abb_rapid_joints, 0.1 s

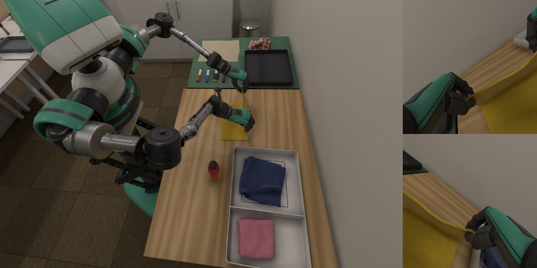R joints 97 8 -114 87 36 -61 101, 568 88 109, 22 7 -97, 97 8 22, 0, tips 15 42 123, 21 56 125, 4 56 124, -13 51 122, -27 53 109. L joints 59 76 -72 111 34 -38 61, 547 306 115, 23 -8 -97, -97 0 -23, 0, tips 16 -42 123, 22 -56 125, 4 -54 125, -13 -51 122, -27 -52 110. Torso joints 251. Base. Camera 530 -492 876, -17 55 -82, 98 15 -10
T_ROB_R: MoveAbsJ [96.9,8.0,-114.2,86.8,35.6,-60.5,101.4], vmax, fine, tool0;
T_ROB_R: g_MoveTo 0.0;
T_ROB_R: Set_thumb [15.3,42.4,122.9];
T_ROB_R: Set_index [21.0,56.4,125.4];
T_ROB_R: Set_middle [3.9,56.4,124.4];
T_ROB_R: Set_ring [-12.8,51.5,121.7];
T_ROB_R: Set_little [-27.2,53.2,109.5];
T_ROB_L: MoveAbsJ [58.9,75.7,-71.8,111.1,33.9,-37.7,61.2], vmax, fine, tool0;
T_ROB_L: g_MoveTo 0.0;
T_ROB_L: Set_thumb [16.4,-41.6,123.4];
T_ROB_L: Set_index [21.6,-56.1,125.2];
T_ROB_L: Set_middle [3.9,-54.4,124.5];
T_ROB_L: Set_ring [-12.6,-50.9,121.6];
T_ROB_L: Set_little [-27.5,-52.4,109.5];
Set_torso [251.5];
Set_base [0.0,0.0,0.0];

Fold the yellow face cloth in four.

T_ROB_R: MoveAbsJ [96.2,8.6,-115.3,90.2,30.3,-63.1,105.5], vmax, fine, tool0;
T_ROB_R: Set_thumb [16.2,52.2,119.0];
T_ROB_R: Set_index [20.3,47.9,122.3];
T_ROB_R: Set_middle [4.0,55.7,124.3];
T_ROB_R: Set_ring [-12.8,52.1,121.7];
T_ROB_R: Set_little [-27.2,53.1,109.5];
T_ROB_L: MoveAbsJ [55.6,78.0,-71.3,114.1,25.7,-35.8,68.2], vmax, fine, tool0;
T_ROB_L: Set_thumb [16.6,-57.0,117.4];
T_ROB_L: Set_index [20.6,-45.9,121.3];
T_ROB_L: Set_middle [4.5,-52.4,123.2];
T_ROB_L: Set_ring [-12.6,-50.8,121.6];
T_ROB_L: Set_little [-27.4,-52.4,109.5];
Set_base [0.0,0.1,0.0];
